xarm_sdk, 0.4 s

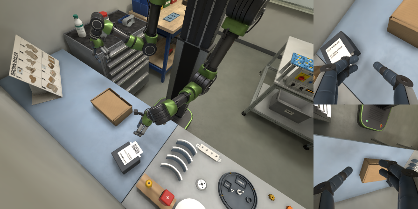R 374 -426 1061, 12 40 -91, -31 89 35, 59, tips 0 -39 145, 12 37 146, -12 37 147. L 589 57 977, 45 -28 -85, -82 -50 -27, 33, tips 0 26 146, 12 -24 147, -12 -25 147. Base. Camera 828 300 1711, -49 -29 -82, -59 80 7
right.set_servo_cartesian([374.5, -426.0, 1060.8, 159.0, 13.2, -165.9])
right.set_gripper_position(398)
right.move_thumb(0.0, -38.9, 145.4)
right.move_index(11.5, 37.1, 146.4)
right.move_middle(-11.5, 37.4, 146.6)
left.set_servo_cartesian([588.6, 57.4, 977.0, -162.4, -26.9, -66.7])
left.set_gripper_position(225)
left.move_thumb(0.0, 25.9, 145.6)
left.move_index(11.5, -24.3, 146.6)
left.move_middle(-11.5, -25.0, 146.8)
base.move(0.0, 0.0, 0.0)

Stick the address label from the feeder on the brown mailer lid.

right.set_servo_cartesian([374.1, -425.6, 1061.1, 159.0, 13.2, -165.9])
right.set_gripper_position(399)
right.move_thumb(0.0, -39.0, 145.4)
right.move_index(11.5, 37.5, 146.5)
right.move_middle(-11.5, 37.8, 146.6)
left.set_servo_cartesian([606.3, 106.8, 961.8, -129.4, -21.7, -111.0])
left.set_gripper_position(226)
left.move_thumb(0.0, 25.7, 146.1)
left.move_index(11.5, -24.6, 146.7)
left.move_middle(-11.5, -25.3, 146.8)
